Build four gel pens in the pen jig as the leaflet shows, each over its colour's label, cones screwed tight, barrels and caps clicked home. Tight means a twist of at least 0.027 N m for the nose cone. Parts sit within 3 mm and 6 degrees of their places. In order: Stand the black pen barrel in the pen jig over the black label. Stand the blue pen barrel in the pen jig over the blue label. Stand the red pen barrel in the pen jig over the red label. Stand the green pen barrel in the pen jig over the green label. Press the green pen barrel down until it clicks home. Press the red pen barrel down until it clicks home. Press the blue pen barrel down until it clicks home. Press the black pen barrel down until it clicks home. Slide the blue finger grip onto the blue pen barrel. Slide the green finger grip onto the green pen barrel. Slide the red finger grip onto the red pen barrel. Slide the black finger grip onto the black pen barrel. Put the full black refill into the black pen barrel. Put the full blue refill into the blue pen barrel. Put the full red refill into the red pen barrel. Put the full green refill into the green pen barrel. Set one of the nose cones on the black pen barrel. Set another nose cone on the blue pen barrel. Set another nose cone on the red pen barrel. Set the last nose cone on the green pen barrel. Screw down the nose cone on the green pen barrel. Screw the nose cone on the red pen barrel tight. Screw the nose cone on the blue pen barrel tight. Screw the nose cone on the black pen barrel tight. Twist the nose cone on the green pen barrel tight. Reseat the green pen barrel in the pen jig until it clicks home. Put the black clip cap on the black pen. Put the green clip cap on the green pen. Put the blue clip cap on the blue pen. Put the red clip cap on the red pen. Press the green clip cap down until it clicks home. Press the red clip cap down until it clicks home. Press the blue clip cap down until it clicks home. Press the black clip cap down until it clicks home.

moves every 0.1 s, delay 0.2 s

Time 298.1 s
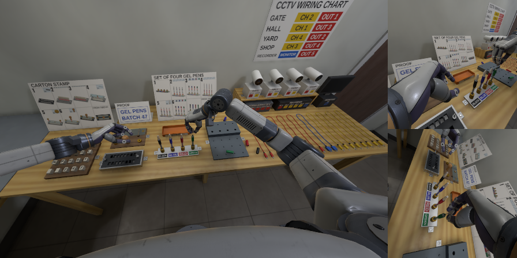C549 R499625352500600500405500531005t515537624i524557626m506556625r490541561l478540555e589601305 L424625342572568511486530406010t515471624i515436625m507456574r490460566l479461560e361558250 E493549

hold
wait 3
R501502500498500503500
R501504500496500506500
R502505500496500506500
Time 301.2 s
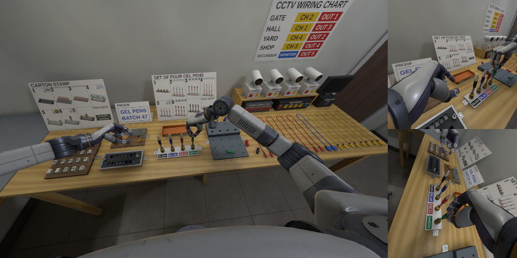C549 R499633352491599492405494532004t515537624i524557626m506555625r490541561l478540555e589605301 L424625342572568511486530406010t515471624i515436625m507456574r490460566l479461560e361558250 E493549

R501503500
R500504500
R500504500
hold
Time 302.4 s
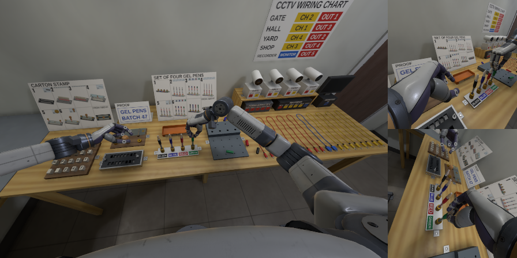C549 R499634352491599491405494532004t515537624i524557626m506555625r490541561l478540555e589606301 L424625342572568511486530406010t515471624i515436625m507456574r490460566l479461560e361558250 E493549

Rt500497500i500503500m499503500
Rt500495500i500505500m500505500
Rt500493500i500508499m500510500r500500502l500500502
Rt500495500i500505500m500510501r500499503
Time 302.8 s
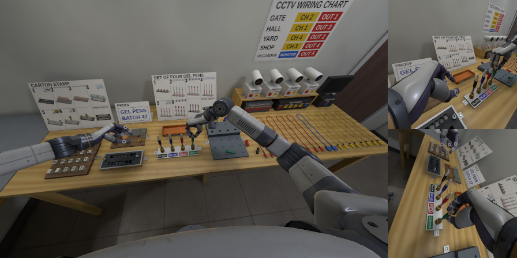C549 R499634352491599491405494532010t515534624i524560626m506558625r490541561l478540555e589606301 L424625342572568511486530406010t515471624i515436625m507456574r490460566l479461560e361558250 E493549

Rm500504501r500499504
Rr500500502l500500502
Rr500500502
Ri500500499
Rr500500501l501500501
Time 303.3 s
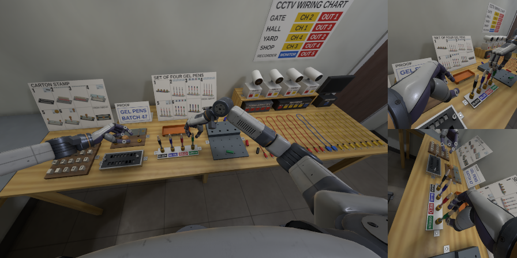C549 R499634352491599491405494532021t515529624i524565625m506565626r490540565l478540558e589606301 L424625342572568511486530406010t515471624i515436625m507456574r490460566l479461560e361558250 E493549

hold
Rl501499501
R500491500t501503499i500499500m500498499
R500475500t501505499m500497499r500500498l500500498
R500469501500497500500t500502500i500501500m500499499r501500500l501500500
R499478501501491500500t500502500i500499500m500499500r500500499l500500499
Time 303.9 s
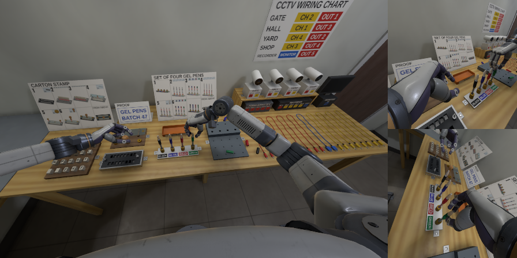C549 R499630352491599491405494532018t515531624i524564625m506563625r490540565l479539559e589605302 L424625342572568511486530406010t515471624i515436625m507456574r490460566l479461560e361558250 E493549

R499490500502485501500t500498501m500501501r500500501l500500501
R499496500502482501500l500500501
R500499500502481501500m500501500
R500500500502481501500t500499500
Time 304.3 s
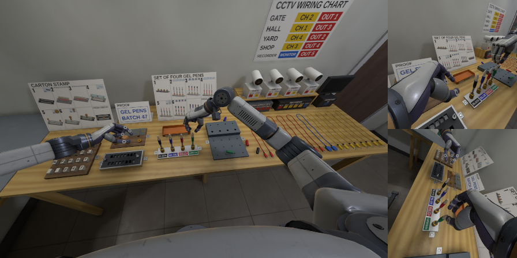C549 R499624352491599492401492514018t515531624i524564625m506564626r490540566l479539559e587601306 L424625342572568511486530406010t515471624i515436625m507456574r490460566l479461560e361558250 E493549

R500500500502480501500
R499500500502480501500
R499500500502480500500
R500500500502481500500
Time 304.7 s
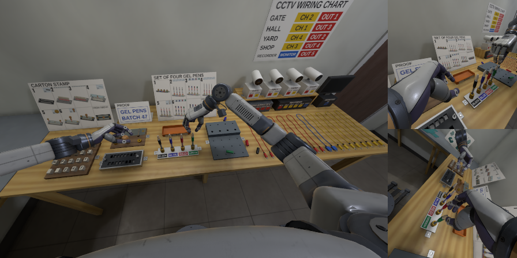C549 R499624352492599493401491490019t515530624i524564625m506564625r490540566l479539559e584600308 L424625342572568511486530406010t515471624i515436625m507456574r490460566l479461560e361558250 E493549

R500500500502481500500
R500500500502481501500
R499500500502481501500e487490509
R499500500502481500500
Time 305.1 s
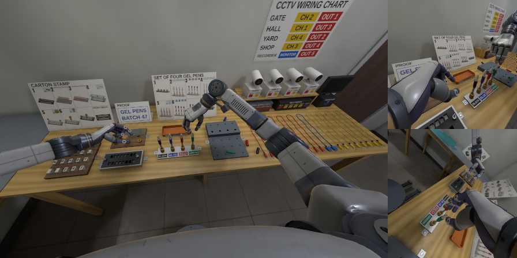C549 R499624352493600494408491463019t515530624i524564625m506564625r490540566l479539559e578598311 L424625342572568511486530406010t515471624i515436625m507456574r490460566l479461560e361558250 E493549

R500500500502480500500
R500500500502480500500
R500500500502481500500
R500500500502481499500
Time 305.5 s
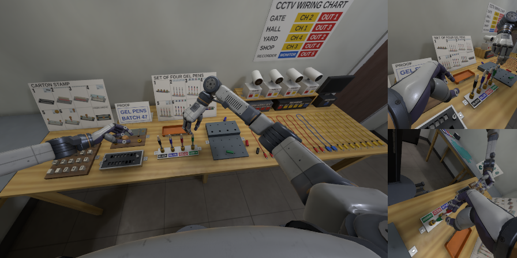C549 R499624352494600495424492436019t515530624i524564625m506564625r490540566l479539559e571594316 L424625342572568511486530406010t515471624i515436625m507456574r490460566l479461560e361558250 E493549

R500500500502480499500
R499499500502480500500e485487508
R499500500501481500500e487484508
R500500500501481500500e488482508
